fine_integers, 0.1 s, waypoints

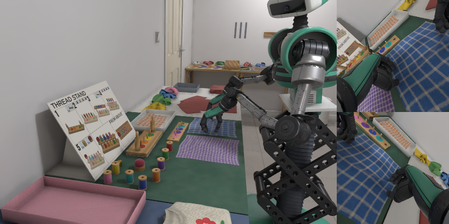R 387 -151 24, -2 4 -100, 99 14 -1, 29, tips 15 24 124, 22 69 126, 4 66 125, -12 69 122, -28 70 109. L 395 57 23, 0 -4 -100, -99 14 0, 30, tips 14 -23 124, 22 -70 126, 4 -66 125, -12 -68 121, -28 -72 109. Base. Camera 331 1307 496, 21 -93 -30, -97 -22 1
38691,-15072,2358,-20388,-23368,-292,2885,1462,2378,12433,2169,6907,12585,388,6619,12529,-1246,6852,12165,-2808,6986,10932,39546,5694,2278,20415,-23547,401,3034,1434,-2278,12408,2152,-6982,12576,435,-6641,12466,-1218,-6790,12147,-2811,-7186,10932,0,0,0

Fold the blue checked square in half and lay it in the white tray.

38644,-15073,2314,-20441,-23422,-339,3987,1464,1908,12453,2091,7393,12480,387,7382,12491,-1268,7454,12164,-2708,7686,10932,39513,5689,2258,20413,-23545,398,3987,1435,-1924,12442,2099,-7470,12555,437,-7359,12488,-1275,-7458,12138,-2722,-7694,10931,-16,-81,0
